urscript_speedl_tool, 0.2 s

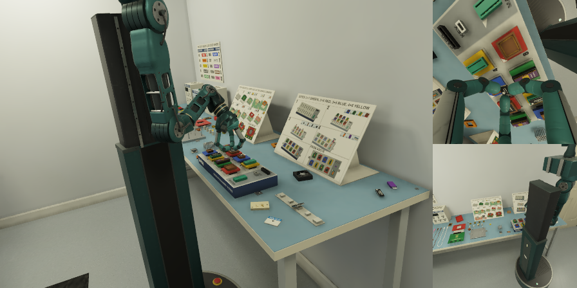R 21 395 1080, 9 100 2, -78 6 62, 16, tips 0 -18 137, 13 8 135, -14 8 136. Base. Camera 509, -4 32 95, 99 11 0

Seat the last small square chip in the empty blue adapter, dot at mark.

speedl(in_tool([0.000, 0.000, 0.000, 0.00, 0.00, 0.00]), a=5)
rq_move(233)
set_thumb([0.000, 0.000, 0.000])
set_index([0.000, 0.000, 0.000])
set_middle([0.000, 0.000, 0.000])
set_base([-0.085, 0.000, 0.04])
